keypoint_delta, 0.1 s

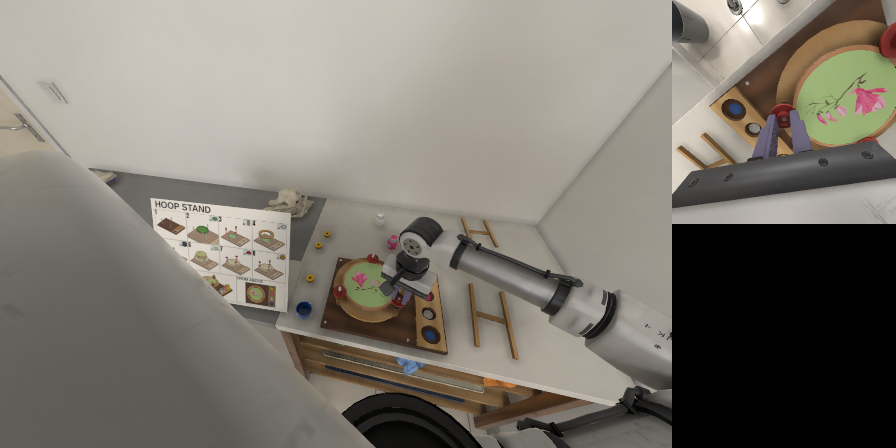R 168 539 301, 1 100 -1, -82 1 57, 18. Base. Camera 649, 0 68 73, 100 0 0

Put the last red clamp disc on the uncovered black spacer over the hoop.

R500502500485501510515500490 B500500500
